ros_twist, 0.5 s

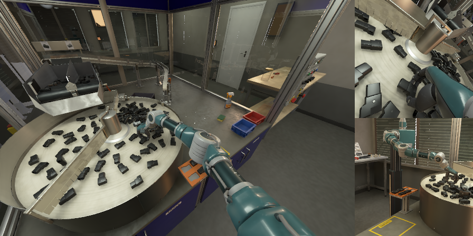R 726 47 964, 0 -1 -100, 64 77 -1, 31, tips 15 24 124, 24 70 125, 7 70 125, -10 40 62, -21 40 56. Base. Camera 140 -23 1537, 78 -20 -60, -25 -97 0

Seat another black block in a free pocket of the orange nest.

twist: {linear: {x: -0.002, y: 0.000, z: 0.045}, angular: {x: 0.00, y: 0.00, z: 0.00}}
gripper: {position: 0.016}
thumb: {thumb_x: 0.000, thumb_y: 0.000, thumb_z: 0.000}
index: {index_x: 0.000, index_y: 0.000, index_z: 0.000}
middle: {middle_x: -0.001, middle_y: 0.002, middle_z: 0.001}
ring: {ring_x: 0.000, ring_y: 0.002, ring_z: -0.006}
little: {little_x: -0.002, little_y: 0.001, little_z: -0.006}
cmd_vel: {linear: {x: 0.000, y: 0.000}, angular: {z: 0.000}}
